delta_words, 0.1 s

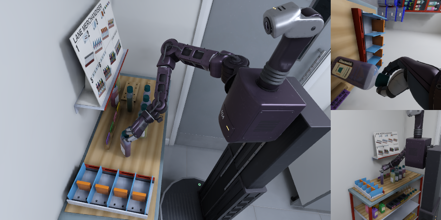R -88 767 540, -80 60 7, -7 2 -100, 28, tips 13 16 104, 20 57 106, 6 57 105, -8 35 48, -18 34 43. Base. Camera 954, 9 73 68, 99 -12 0

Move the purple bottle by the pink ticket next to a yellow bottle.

R right 24 away 22 ccw 3 close 15t500517496i499491498m499493498r500500500l500500500 B500500500
